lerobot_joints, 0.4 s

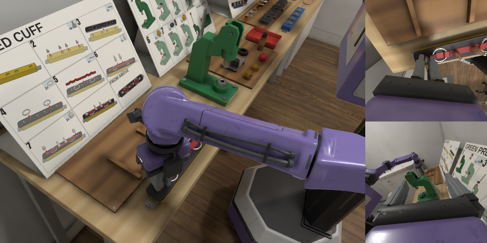R joints 126 39 35 88 61 -73 96, 563 -84 276, 2 100 -7, 98 -3 -22, 94. L joints 143 89 30 91 60 99 -60, 436 554 51, 0 1 -100, -53 -85 0, 14. Torso joints 685. Camera 302 858 574, 23 -67 -71, -91 -41 10
{"right_j1.pos": 126.1, "right_j2.pos": 39.0, "right_j3.pos": 35.4, "right_j4.pos": 87.9, "right_j5.pos": 61.3, "right_j6.pos": -72.9, "right_j7.pos": 96.1, "right_grip.pos": 100, "left_j1.pos": 142.6, "left_j2.pos": 88.5, "left_j3.pos": 29.9, "left_j4.pos": 91.4, "left_j5.pos": 60.0, "left_j6.pos": 99.4, "left_j7.pos": -60.5, "left_grip.pos": 15, "t1.pos": 685.1}

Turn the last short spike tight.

{"right_j1.pos": 126.0, "right_j2.pos": 39.0, "right_j3.pos": 35.4, "right_j4.pos": 87.9, "right_j5.pos": 61.3, "right_j6.pos": -72.9, "right_j7.pos": 96.1, "right_grip.pos": 100, "left_j1.pos": 143.4, "left_j2.pos": 89.0, "left_j3.pos": 29.3, "left_j4.pos": 91.5, "left_j5.pos": 60.0, "left_j6.pos": 99.2, "left_j7.pos": -118.4, "left_grip.pos": 0, "t1.pos": 685.1}
